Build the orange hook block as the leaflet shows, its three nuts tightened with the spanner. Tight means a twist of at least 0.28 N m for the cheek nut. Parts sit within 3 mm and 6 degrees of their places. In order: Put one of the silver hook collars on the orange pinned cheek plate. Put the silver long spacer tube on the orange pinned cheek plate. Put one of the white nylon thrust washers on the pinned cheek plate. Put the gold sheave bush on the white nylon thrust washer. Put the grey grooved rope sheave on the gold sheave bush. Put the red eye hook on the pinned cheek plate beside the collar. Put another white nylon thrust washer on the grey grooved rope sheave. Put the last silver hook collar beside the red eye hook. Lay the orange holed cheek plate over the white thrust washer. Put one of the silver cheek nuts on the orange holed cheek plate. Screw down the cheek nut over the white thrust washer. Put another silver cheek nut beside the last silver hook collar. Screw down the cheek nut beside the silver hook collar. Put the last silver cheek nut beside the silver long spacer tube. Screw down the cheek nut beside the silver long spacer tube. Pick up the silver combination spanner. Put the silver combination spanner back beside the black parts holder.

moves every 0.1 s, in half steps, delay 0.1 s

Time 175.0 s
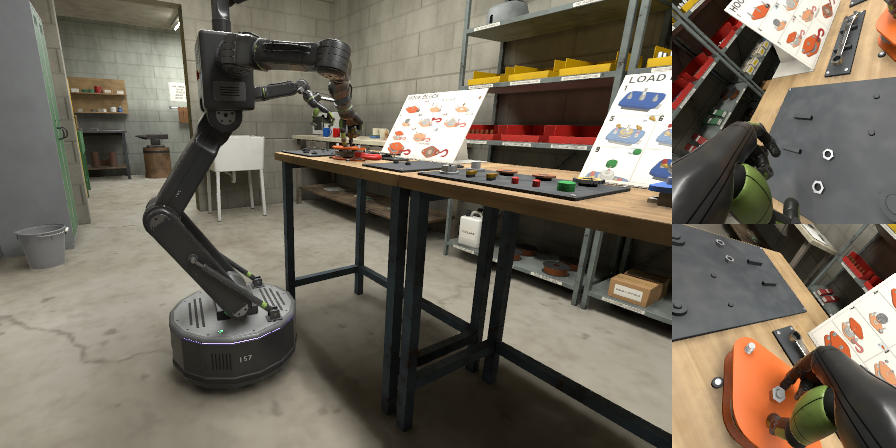C515 R513516623500600500549500587018t515524624i515572626m507544574r490540566l478539559e498456526 L482504725500600499402500519034t515487609i515419611m506457574r490460566l479461560e385465735

R492500475
R485500480i501496499
R478498487i501495500
R471498494i501492499
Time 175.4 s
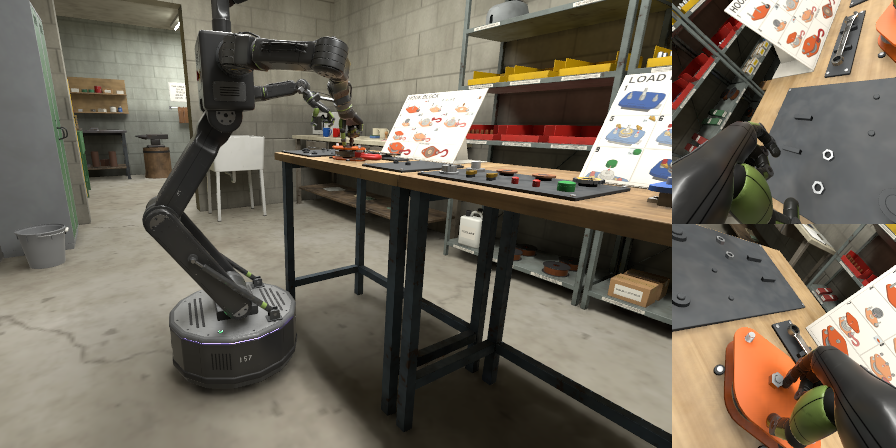C515 R512516619501600500549500587020t515525624i514575626m507544574r490540566l478539559e496455522 L482503725500600499402500519034t515487609i515419611m506457574r490460566l479461560e384465735

R466498503i502490499
R466498515i502490499
R470498527i502492499
R488498530i501500500
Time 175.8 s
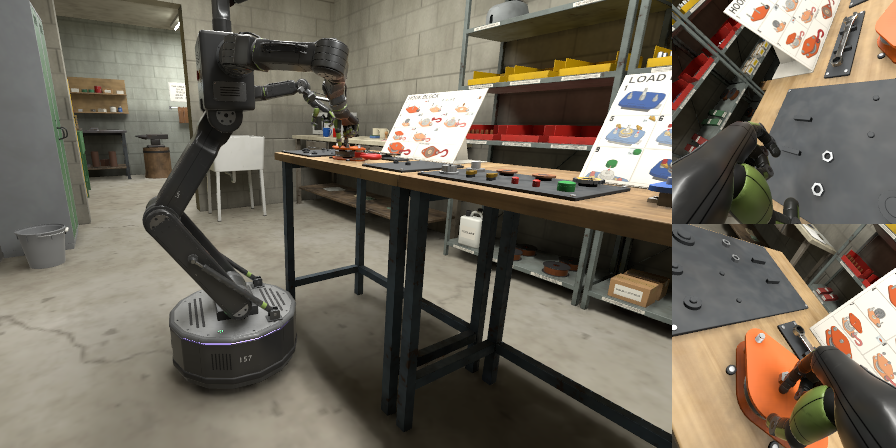C515 R507516619500600500550500587015t515524624i515565625m507544574r490540566l478539559e496456521 L482503724500600500402500519034t515487609i515419611m506457574r490460566l479461560e385465735

R504500526i500503501
R515500518i499505501
R522498509i499504501
R526496498i498505501
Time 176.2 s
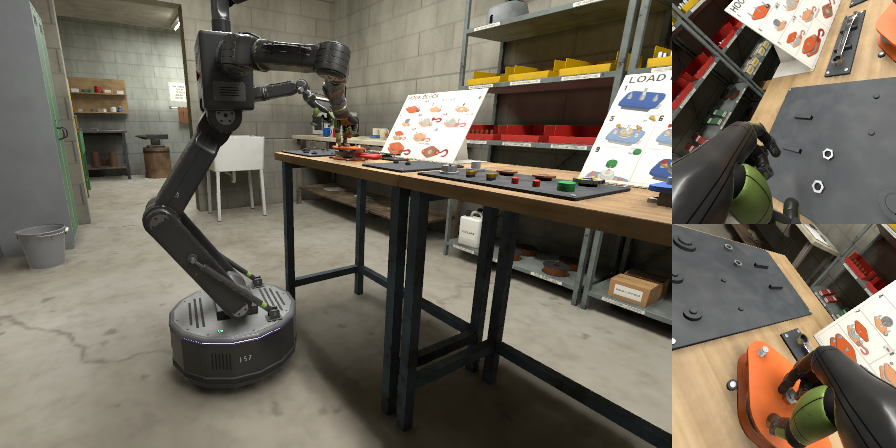C515 R508517625500600500549500587015t515524624i516564625m507544574r490540566l478539559e498457527 L482503725500600499402500519034t515487609i515419611m506457574r490460566l479461560e385465735

R526498498i498506501
R521498503i498505500
R511500506
hold
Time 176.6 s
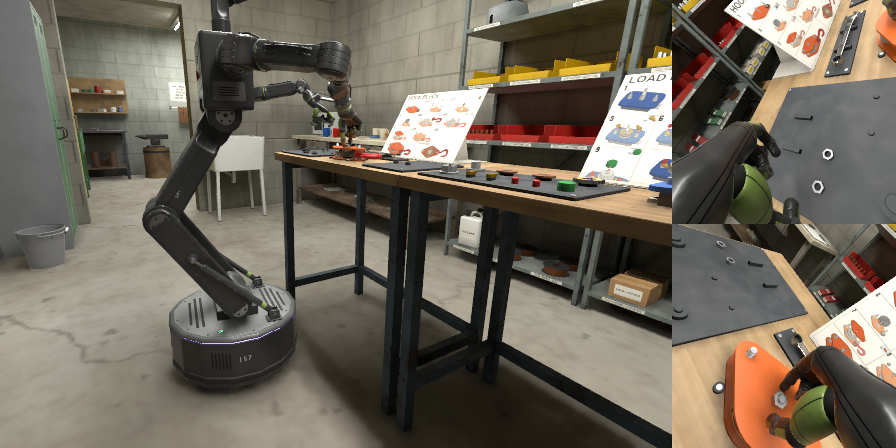C515 R512516626500600500549500587018t515524624i515570626m507544574r490540566l478539559e498457528 L482503725500600499402500519034t515487609i515419611m506457574r490460566l479461560e385465735

Ri500499500
hold
R498498498
Rt500505500i500495500
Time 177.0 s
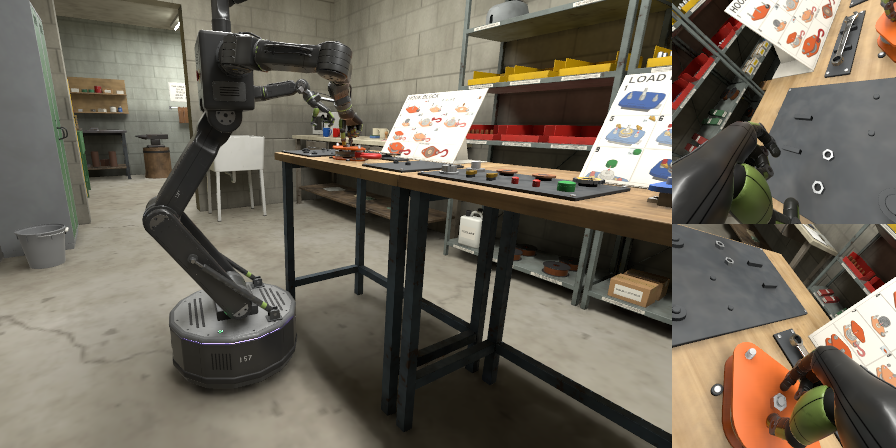C515 R512516626500600500549500587017t515524624i515570625m507544574r490540566l478539559e499457529 L482503725500600499402500519034t515487609i515419611m506457574r490460566l479461560e385465735

Ri500495500
Rt500505500i500495500
Rt500504500i501494500
Rt500504500i501494500
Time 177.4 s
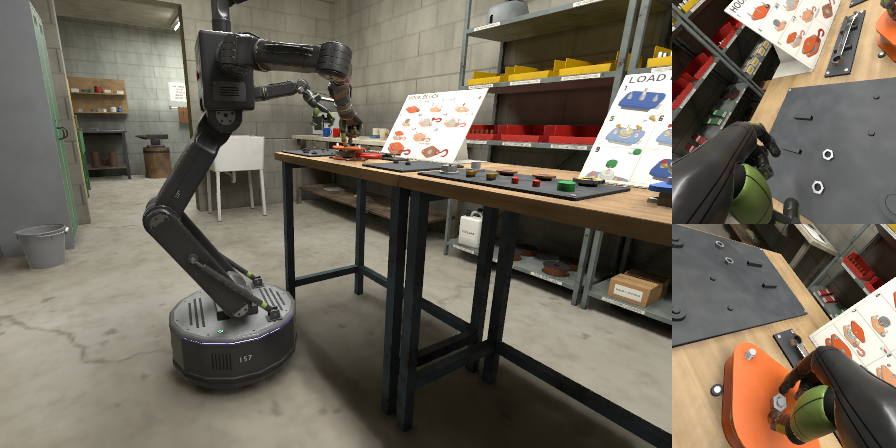C515 R512516627500600500549500587010t515529624i515565626m507544574r490540566l478539559e499457529 L482503725500600499402500519034t515487609i515419611m506457574r490460566l479461560e385465735

Rt500504500i501494500
Rt500501499i500498499
Rt500505498i500494498r500500499l501500499
Rt501510497i502490497m500500497r500500497l501500497
Rt501511497i502488496
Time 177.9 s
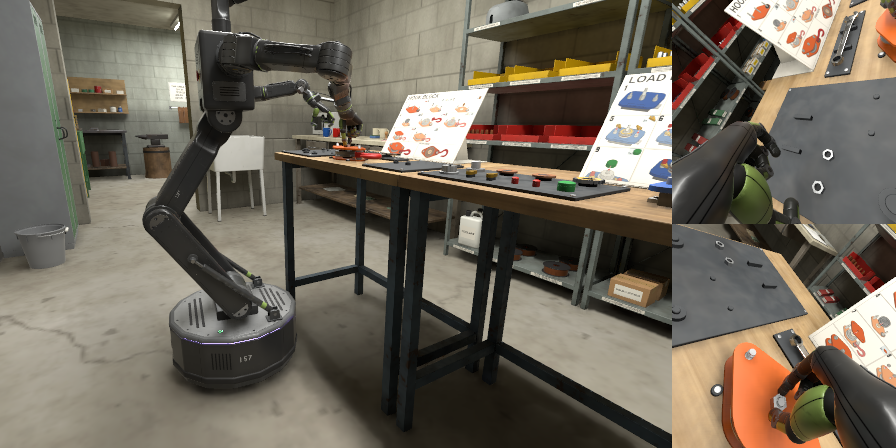C515 R512516627500600500549500587006t515531624i515562625m507544574r490540565l479539559e499457529 L482503725500600499402500519034t515487609i515419611m506457574r490460566l479461560e385465735

Rm500500497r500500497
Rt501511497m500500497r500500497l501501497
Rm500500497
Rm500500497r500500497
Rm500500497r500500497l500500498
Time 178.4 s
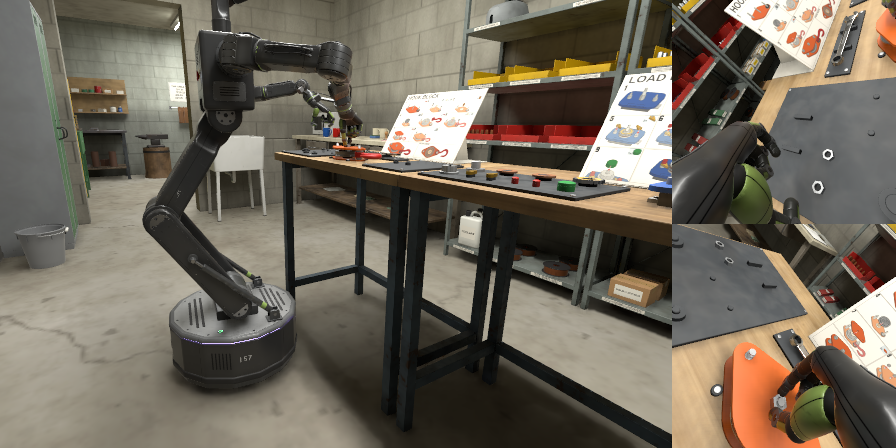C515 R512517627500600500549500587006t515532624i516561625m507544569r490540561l479540555e499457529 L482503725500600499402500519034t515487609i515419611m506457574r490460566l479461560e384465735

hold
Rm500500497r500501498l500500498
hold
Rm500500497r499501499l500501499
hold
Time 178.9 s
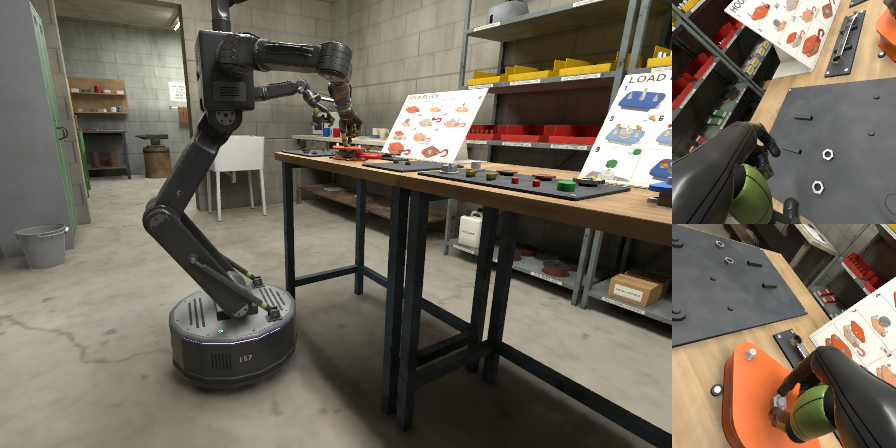C515 R512517627500600500549500587006t515532624i515561625m507544565r491541558l479540552e499457529 L482503725500600499402500519034t515487609i515419611m506457574r490460566l479461560e384465735

Rm500501498r499501499
hold
Rr500501499l500501499
hold
hold
Rr500502499
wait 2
Rt501506498i501494498m500500501r500499501l500500501
Rt500496500i500504500m500500502r500498502l500499502
Rt498495500i501505500m500500503r500498503
